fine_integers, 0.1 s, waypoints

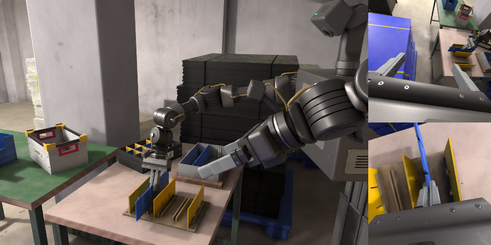R 666 -134 89, 13 37 -92, 94 -33 0, 3. L 465 388 456, 73 -39 -57, -48 -88 -1, 110. Camera 522 887 681, 2 -96 -30, -100 -2 0
66620,-13375,8910,-23415,-16614,-4807,322,46458,38847,45556,25201,-6465,13337,11000

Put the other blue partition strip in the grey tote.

66055,-13944,16173,-23536,-16565,-4715,21,46457,38747,45573,25245,-6382,13365,11000
